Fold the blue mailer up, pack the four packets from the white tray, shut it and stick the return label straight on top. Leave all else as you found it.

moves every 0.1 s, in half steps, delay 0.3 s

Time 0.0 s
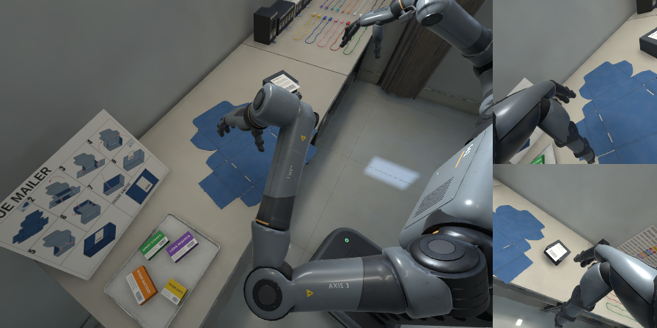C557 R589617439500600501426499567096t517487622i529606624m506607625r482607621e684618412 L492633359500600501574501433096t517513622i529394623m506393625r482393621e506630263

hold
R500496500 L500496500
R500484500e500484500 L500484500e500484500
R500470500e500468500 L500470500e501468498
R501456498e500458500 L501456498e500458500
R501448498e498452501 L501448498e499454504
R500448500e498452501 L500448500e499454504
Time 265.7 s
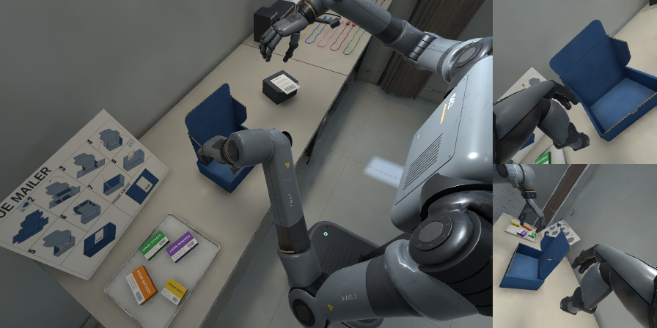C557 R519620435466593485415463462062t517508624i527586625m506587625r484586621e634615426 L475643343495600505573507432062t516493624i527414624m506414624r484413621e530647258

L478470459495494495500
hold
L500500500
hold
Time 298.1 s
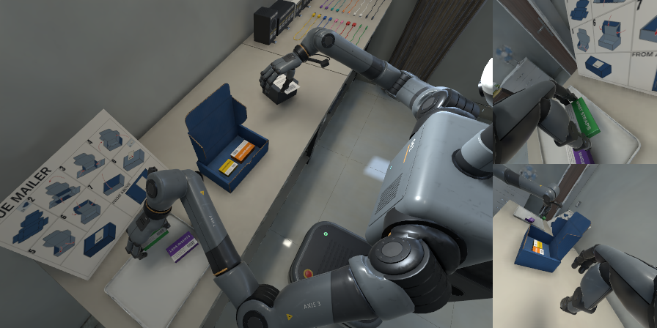C557 R520654435466593485415463463062t517508624i527586625m506587625r484586621e634648426 L426669302500600500579500561076t517498625i528404627m506406625r483409621e502651252

L573494554501562498500
L573494554501562498500e513502472
L575494555502562499500e510500476
L573494554502560499500
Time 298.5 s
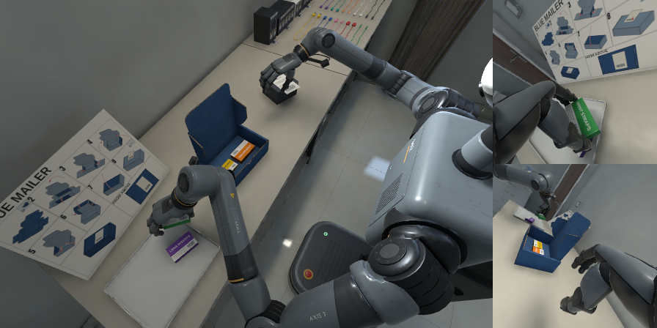C557 R520653435466593485415463462062t517508624i527586625m506587625r484586621e634648426 L442666314500600500598500520076t517499624i528405627m506408624r483409621e505653245

L574496558501558498500
L579494568501558498500
L583496579501548498500
R502500501 L580496589502530499500
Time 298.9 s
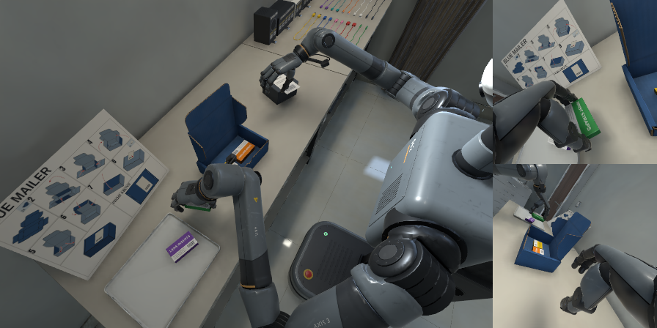C557 R520653435466593485415463462062t517508624i527586625m506587625r484586621e634648426 L460665327500600499595500469076t517499624i528405627m506408624r484410621e508654240

L577500592502518499500
L574500596500512500500
L572500595500508500500
L572498595502508499500e491496589
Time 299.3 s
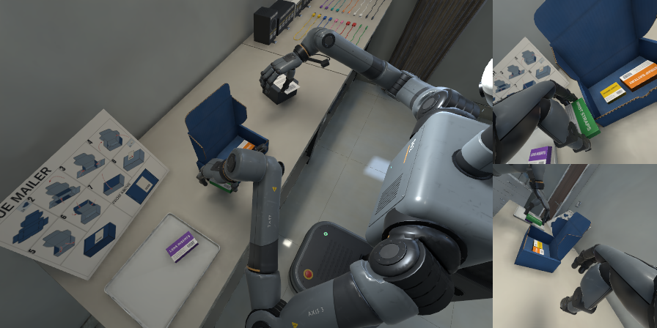C557 R520653435466593485415463462062t517508624i527586625m506587625r484586621e634648426 L475664344500600500584500446076t517499624i528405627m506408624r484410621e506656247

L554500593502508499500
R499500498 L524504591500506500500
L494506587
L471506581
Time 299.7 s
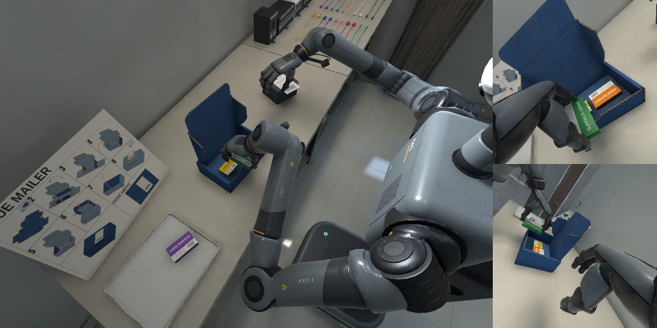C557 R520653435466593485415463462062t517508624i527586625m506587625r484586621e634648426 L491664365501600500580499440076t517499624i528405627m506408624r484410621e503656266

L468506558
L483502527
hold
hold
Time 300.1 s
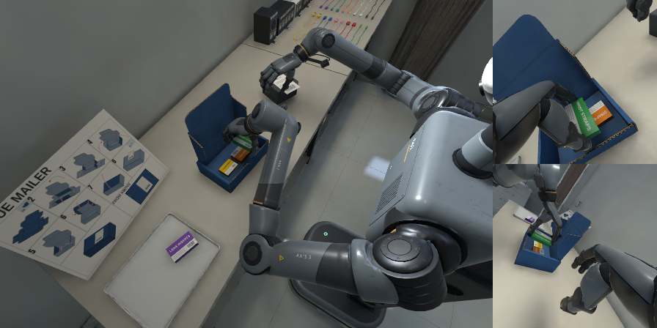C557 R520654435466593485415463463062t517508624i527586625m506587625r484586621e634648426 L489666383501600499579499439076t517499624i528405627m506408624r484410621e503653283

L499500498502500501500
hold
R501500502 L498516501
L495544505
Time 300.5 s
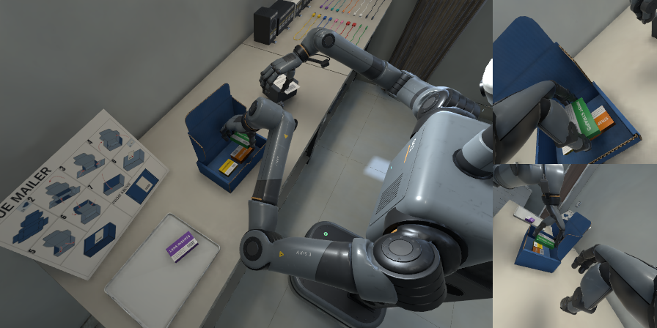C557 R520653435466593485415463462062t517508624i527586625m506587625r484586621e634648426 L488666385501600499579499439076t517499624i528405627m506408624r484410621e503652285

L492560506
L495558505
L497548503
L499534502
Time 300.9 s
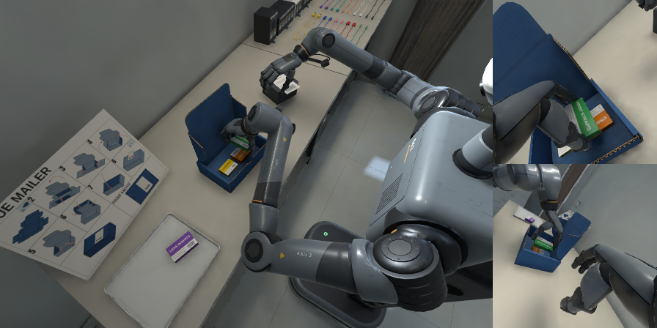C557 R520653435466593485415463462062t517508624i527586625m506587625r484586621e634648426 L487672386501600500579499439076t517499624i528405627m506408624r484410621e504653285

L500520500
hold
L500504500500502500500
L500502500
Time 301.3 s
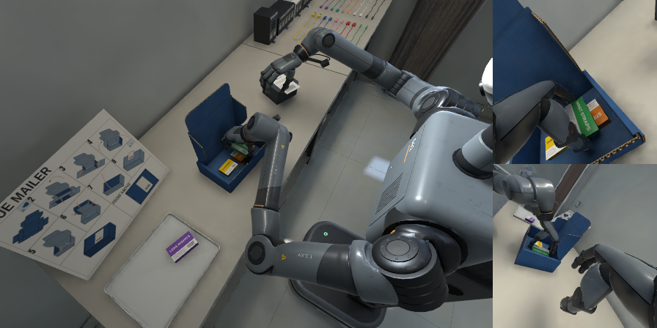C557 R520653435466593485415463462062t517508624i527586625m506587625r484586621e634648426 L486681386500600500579500439076t517499624i528405627m506408624r484410621e506657283

hold
Lt500494500i500501500m500505500
Lt499500500i500501500m500501500
Lt500501500i500499500m500499500r500499500
Lt500501501i500498500m500498500r500498500
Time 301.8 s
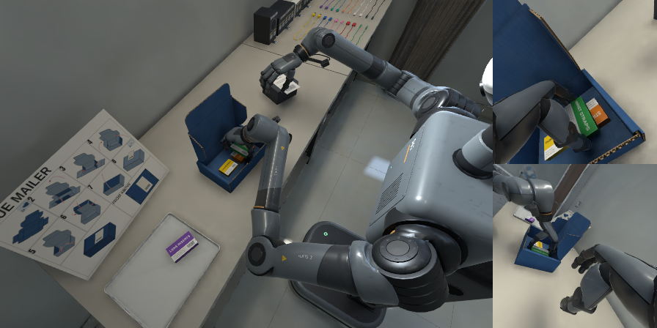C557 R520653435466593485415463462062t517508624i527586625m506587625r484586621e634648426 L486682386500600500579500438076t517499624i528405627m506408624r484410621e506657283

Lt500501501i500496499m500497500r500497500
Lt500501500i500497499m500497500r500496500
Lt501502500m500497500r500496500
R499500498
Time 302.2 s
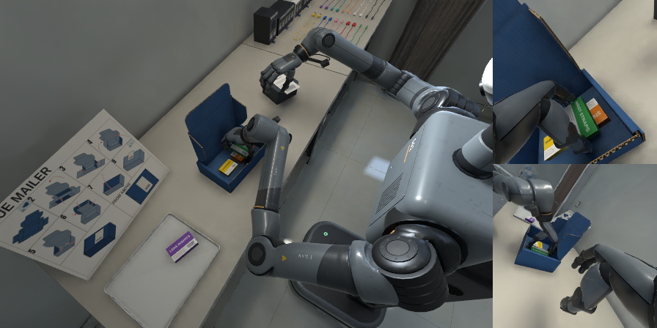C557 R520653435466593485415463462062t517508624i527586625m506587625r484586621e634648426 L486682386500600500579500438080t516502624i528405627m506407624r483409621e506657283

Lt500503499i500499500m500495500r500496500
Lt500503499i500498500m500494500r499493500
Lt500504499
Li500498499
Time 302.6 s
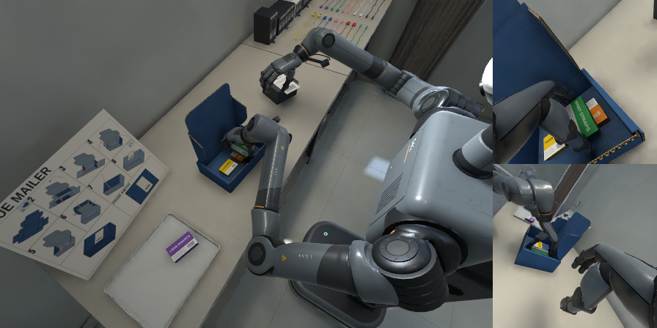C557 R520653435466593485415463463062t517508624i527586625m506587625r484586621e634648426 L486682386500600500579500438085t517504624i528402626m506403624r483405621e506657283

hold
L499500498
L499488498e492490500
L500468500
